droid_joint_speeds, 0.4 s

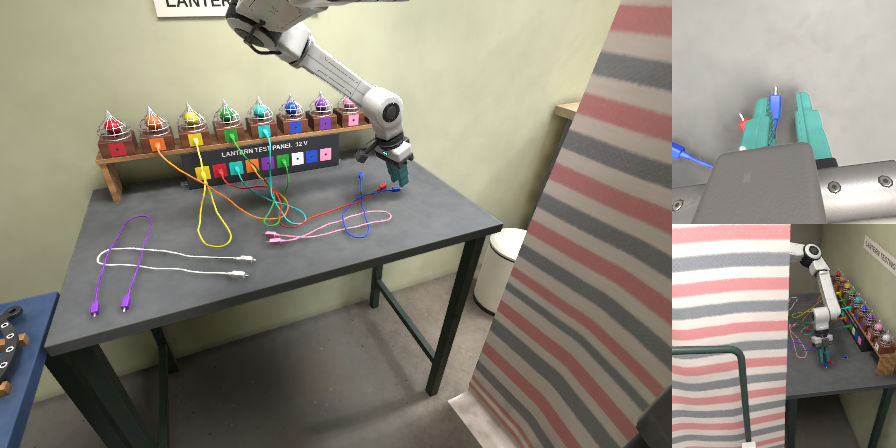R joints -10 80 124 88 -75 -34 -8, 706 -319 867, 7 -37 -93, -98 -19 0, 22. Torso joints 553. Base. Camera -33 187 1309, 76 -33 -56, -39 -92 1

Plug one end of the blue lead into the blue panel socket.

[-0.04, 0.02, 0.00, 0.03, -0.03, 0.00, 0.04, 0.77, 0.000, 0.000, 0.000, 0.000]
